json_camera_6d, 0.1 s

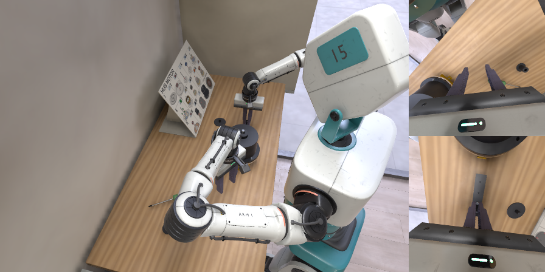R 206 -61 1404, 4 66 75, -97 -17 19, 8. L 78 172 1030, 4 66 75, -74 53 -42, 52. Base. Camera 1052, -4 -66 -75
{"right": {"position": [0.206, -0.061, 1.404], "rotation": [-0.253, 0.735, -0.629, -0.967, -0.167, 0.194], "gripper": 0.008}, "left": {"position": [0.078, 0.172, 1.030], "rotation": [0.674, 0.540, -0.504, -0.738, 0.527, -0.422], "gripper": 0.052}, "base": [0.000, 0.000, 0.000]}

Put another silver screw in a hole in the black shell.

{"right": {"position": [0.206, -0.066, 1.398], "rotation": [-0.252, 0.735, -0.629, -0.967, -0.167, 0.193], "gripper": 0.000}, "left": {"position": [0.078, 0.172, 1.030], "rotation": [0.674, 0.540, -0.504, -0.738, 0.527, -0.422], "gripper": 0.052}, "base": [0.000, 0.000, 0.000]}
